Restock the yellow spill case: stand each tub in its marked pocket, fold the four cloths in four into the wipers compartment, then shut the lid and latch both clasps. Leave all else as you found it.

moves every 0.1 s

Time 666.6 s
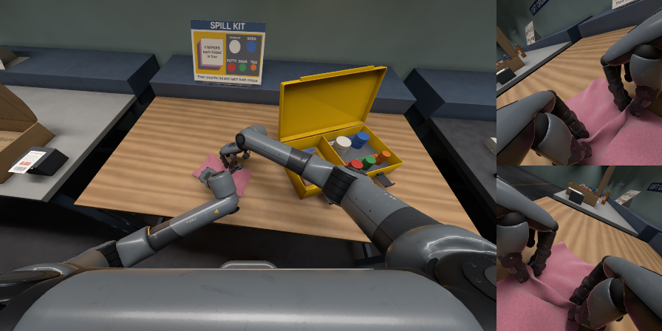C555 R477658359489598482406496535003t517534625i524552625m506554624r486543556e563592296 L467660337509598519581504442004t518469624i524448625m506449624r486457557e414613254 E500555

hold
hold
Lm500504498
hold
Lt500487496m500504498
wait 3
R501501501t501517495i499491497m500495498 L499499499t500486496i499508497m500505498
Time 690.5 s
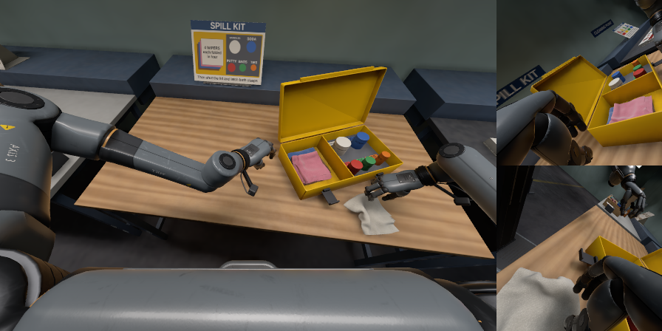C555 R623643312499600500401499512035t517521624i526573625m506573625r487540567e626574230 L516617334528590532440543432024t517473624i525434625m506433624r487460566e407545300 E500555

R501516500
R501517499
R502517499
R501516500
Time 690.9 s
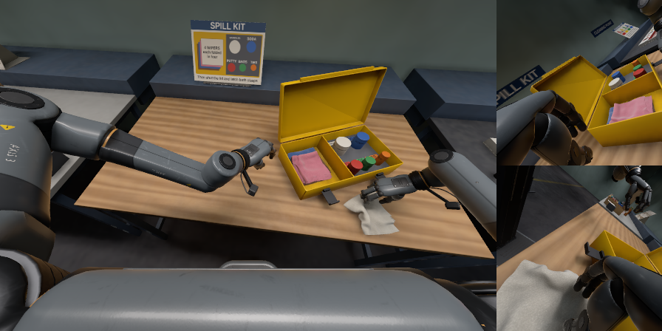C555 R623650312499600500401499512043t517517623i526576625m506577625r487540567e624578232 L516617334528590532440543432024t517473624i525434625m506433624r487460566e407545300 E500555

R500514500
R500510500
R500507500
R500506500
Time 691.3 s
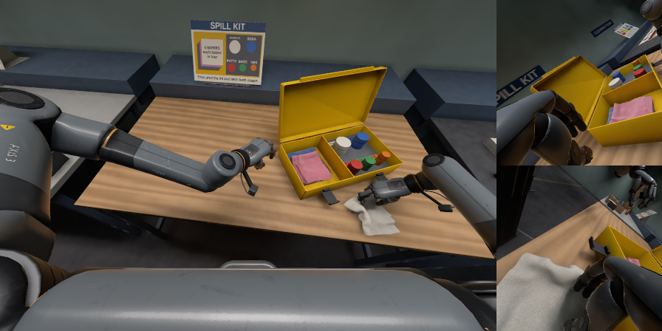C555 R623656312499600500401499512043t517517623i526576625m506577625r487540567e623580233 L516617334528590532440543432024t517473624i525434625m506433624r487460566e407545300 E500555

R500506499
R500505499
R500505500
hold
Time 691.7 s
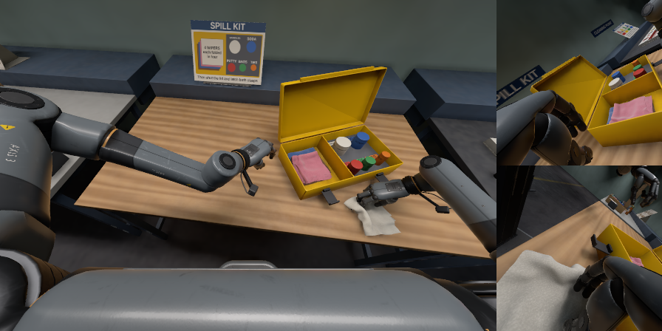C555 R623658312499600500401499512043t517517623i526576625m506577625r487540567e623581234 L516617334528590532440543432024t517473624i525434625m506433624r487460566e407545300 E500555

R500501500
hold
Ri500501499
hold
R500501500m500501500
R500501499500501500500
R499501499
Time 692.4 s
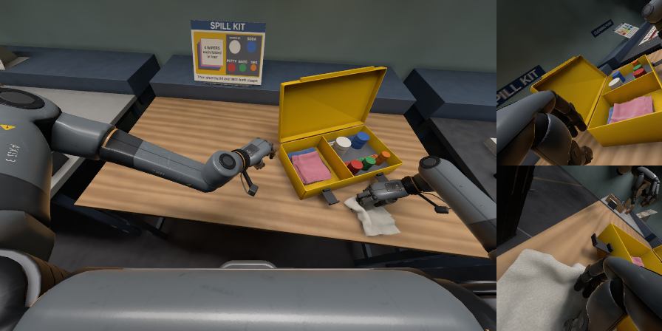C555 R623658312499600500401499513044t517517623i526577624m506577624r487540567e623581233 L516617334528590532440543432024t517473624i525434625m506433624r487460566e407545300 E500555

R499501499500501500500e502497499
R499501499500502500500
R499501499500502500500i500501501
R499501499500502500500
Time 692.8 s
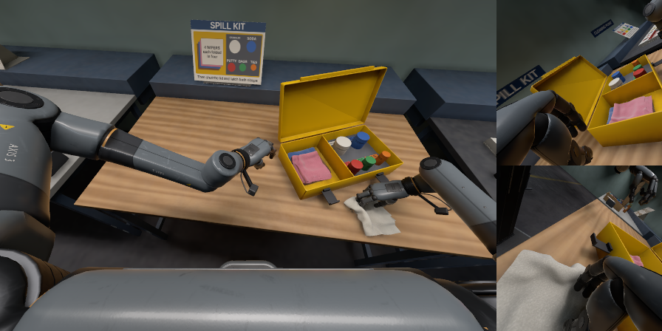C555 R623658311499600500401499515044t517517623i526577624m506577624r487540567e623580233 L516617334528590532440543432024t517473624i525434625m506433624r487460566e407545300 E500555

R498500499500503500500
R498500499500503500500
R498501499500503499500
R499501499500503499500
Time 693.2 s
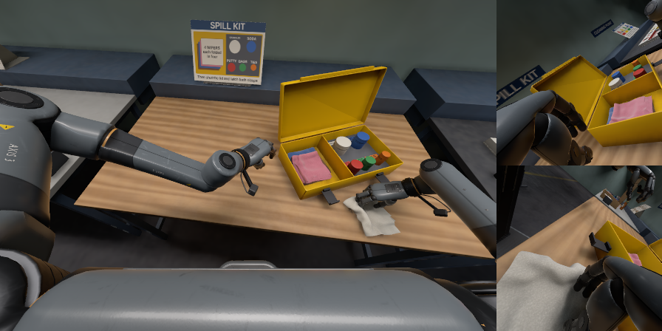C555 R622658311499600500402499519044t517517623i526577625m506577624r487540567e623580231 L516617334528590532440543432024t517473624i525434625m506433624r487460566e407545300 E500555

R498500499500503500500
R498501499500503500500
R498501499500504500500
R498500499500504500500m500499500
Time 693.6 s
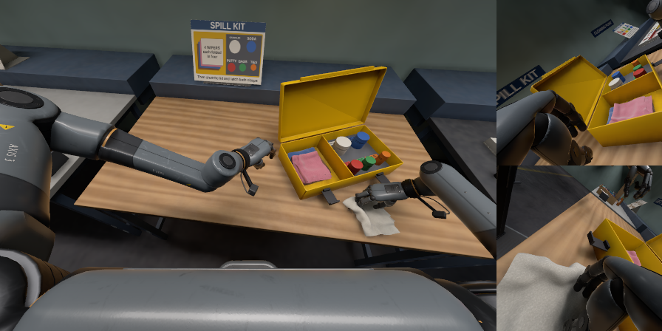C555 R622658311499600500403499524044t517517623i526576625m506577624r487540567e623580229 L516617334528590532440543432024t517473624i525434625m506433624r487460566e407545300 E500555

R498500499500503500500
R499501499500503500500
R499501499500503500500
R498500499500503500500m500500501
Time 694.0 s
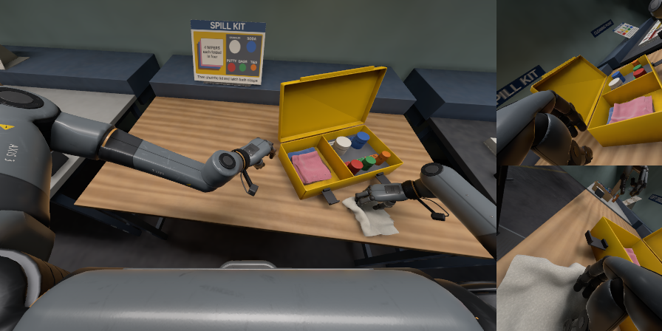C555 R621658310499600500404499529043t517517623i526576625m506577624r487540567e623580227 L516617334528590532440543432024t517473624i525434625m506433624r487460566e407545300 E500555

R498500499500503500500
R498501499500503500500i500502500
R498501499500503500500
R498500499500503500500
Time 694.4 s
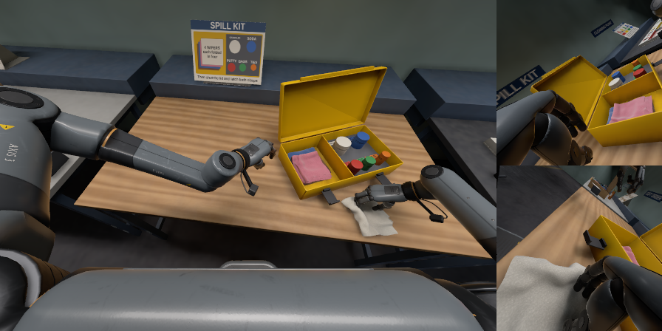C555 R620658310499600500406499533044t517517623i526576625m506577625r487540567e623579225 L516617334528590532440543432024t517473624i525434625m506433624r487460566e407545300 E500555

R499500500500503500500m500500499
R499501499500503500500
R498501499500503500500
R498500499500503499500
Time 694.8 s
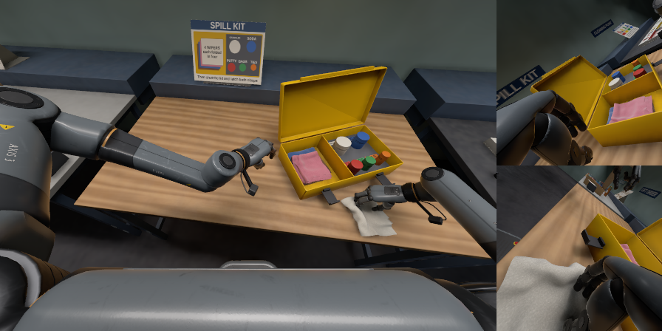C555 R620658309499600500407499538044t517517623i526577625m506577624r487540567e623579224 L516617334528590532440543432024t517473624i525434625m506433624r487460566e407545300 E500555

R498500499500503499500
R498501499500503500500
R498501499500503500500
R499500499500503500500i500502500
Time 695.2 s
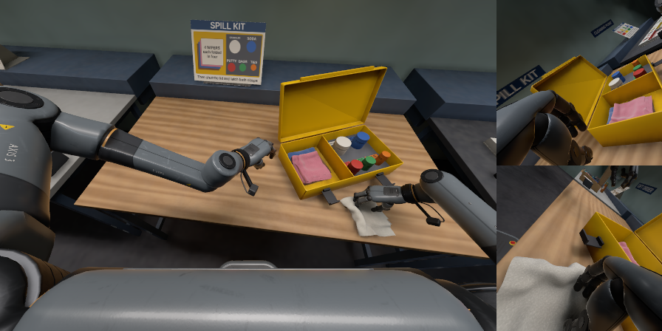C555 R619658309499600501409499542044t517517623i526577625m506577624r487540567e623579222 L516617334528590532440543432024t517473624i525434625m506433624r487460566e407545300 E500555

R499500499500503500500
hold
hold
Ri500501500
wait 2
R499501500500501500500m500499501
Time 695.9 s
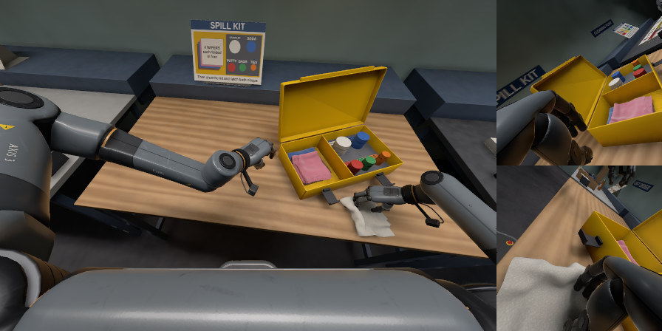C555 R619658309499600501410499544044t517517623i526577625m506577624r487540567e623578221 L516617334528590532440543432024t517473624i525434625m506433624r487460566e407545300 E500555

R499501500500502500500
R499500499500503500500
R498500499500503500500
R498501499500503500500
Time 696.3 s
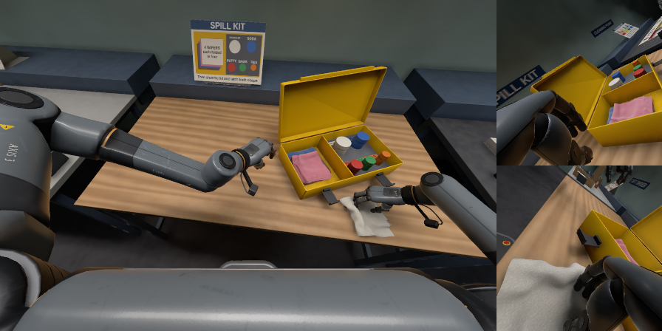C555 R618658309499600501412499547044t517517623i526577624m506576625r487540567e623578220 L516617334528590532440543432024t517473624i525434625m506433624r487460566e407545300 E500555

R498501499500503500500m500500499
R498500499500503499500
R498500499500503499500
R499501499500503500500
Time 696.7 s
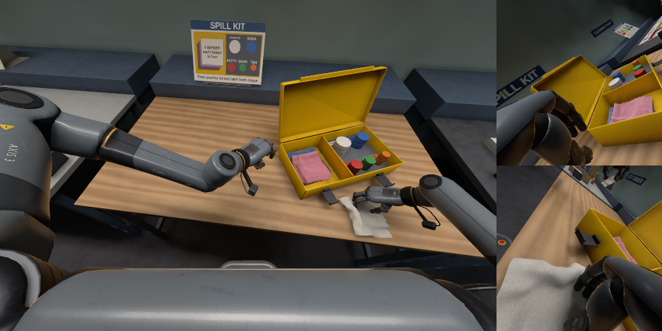C555 R617658308500600501414499551044t517517623i526577624m506577624r487540567e623578218 L516617334528590532440543432024t517473624i525434625m506433624r487460566e407545300 E500555

R499501499500503500500
R498500499499503500500
R498500499500503500500
R498501499500503500500
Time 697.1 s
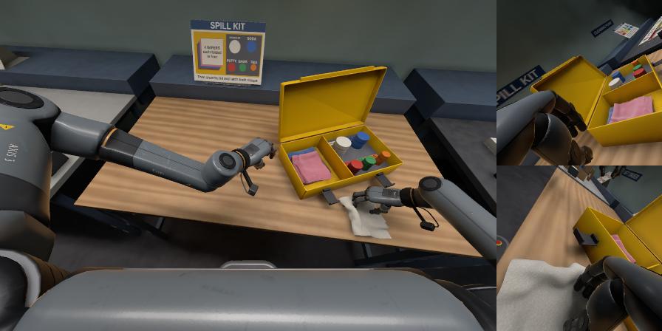C555 R617658308499600501417499555044t517517623i526577624m506577624r487540567e622578216 L516617334528590532440543432024t517473624i525434625m506433624r487460566e407545300 E500555

R498501498500503500500
R498501499500503500500
R499500499500503500500
R499500499500503500500e502495498
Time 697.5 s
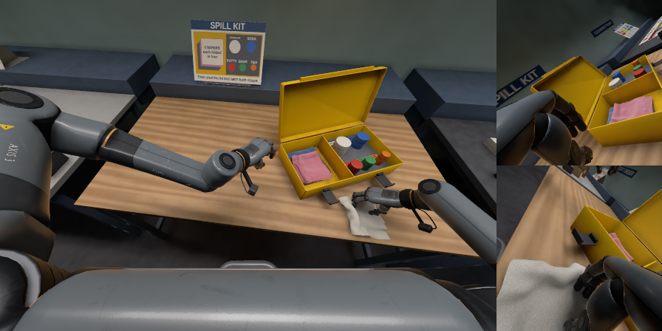C555 R616658307499600501419499559044t517517623i526577624m506577624r487540567e622577215 L516617334528590532440543432024t517473624i525434625m506433624r487460566e407545300 E500555

R498501499500503500500e502495498
R498501499500503500500i500501501m500500501e500498497
R498500499500503500500e499500496
R499500499500503499500
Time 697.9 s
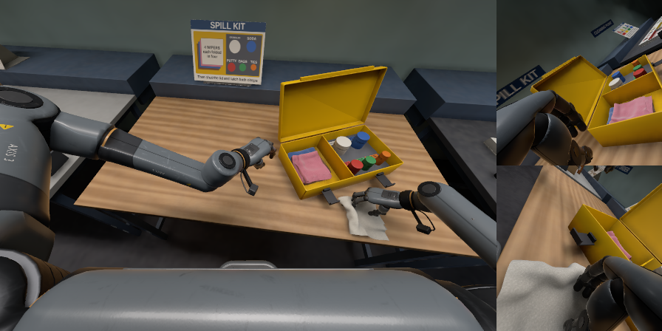C555 R615658307499600501422499563044t517517623i526577625m506577625r487540567e623576214 L516617334528590532440543432024t517473624i525434625m506433624r487460566e407545300 E500555

R499501499500503499500
R498501499500503500500
R498501499500503500500m500500499
R498501499499503500500
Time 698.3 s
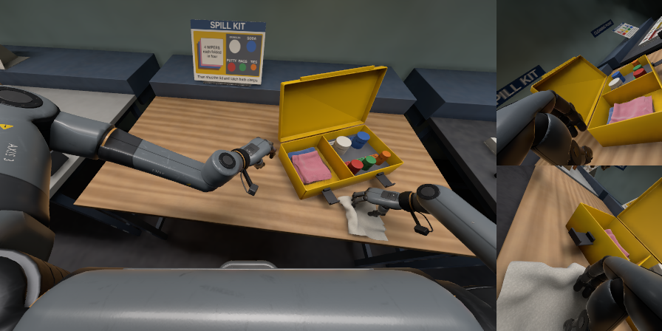C555 R615658307499600501425499566044t517517623i526576625m506577625r487540567e622575212 L516617334528590532440543432024t517473624i525434625m506433624r487460566e407545300 E500555

R498501499499504500500i500502499
R498501499500503500500
R499500499500503500500
R499500499500503500500m500499500
